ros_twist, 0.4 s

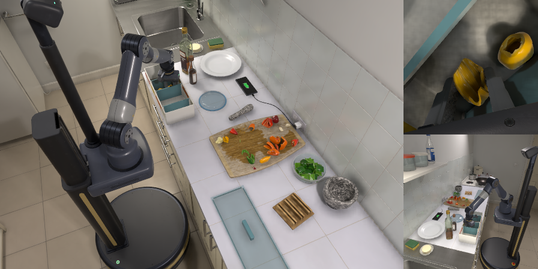R 405 408 19, 1 0 -100, -87 49 -1, 36. Base. Camera 118 -925 1226, 21 60 -77, 93 -37 -4

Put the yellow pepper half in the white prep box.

twist: {linear: {x: -0.001, y: 0.000, z: 0.000}, angular: {x: 0.00, y: 0.00, z: 0.00}}
gripper: {position: 0.047}
cmd_vel: {linear: {x: 0.000, y: 0.000}, angular: {z: 0.000}}
